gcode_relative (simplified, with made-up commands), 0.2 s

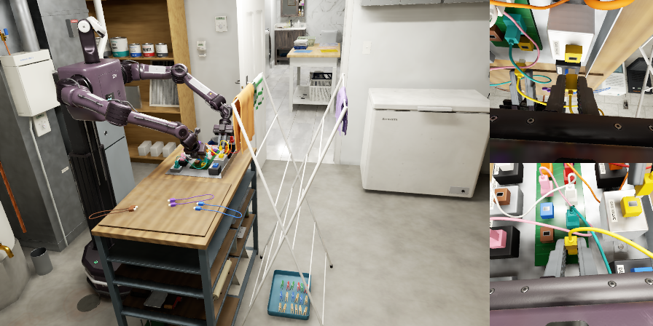R 558 74 77, -3 68 -73, 100 4 0, 15. L 648 152 111, 3 -70 -71, 100 3 0, 15. Base. Camera 1277 -1511 848, -26 86 -43, 96 27 -4

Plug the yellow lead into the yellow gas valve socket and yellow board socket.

T1 G91 G1 X1.2 Y3.7 Z-11.9 A0.0 B0.0 C0.0 S0.0
T2 G91 G1 X0.0 Y-0.3 Z-8.0 A0.0 B0.0 C0.0 S0.0
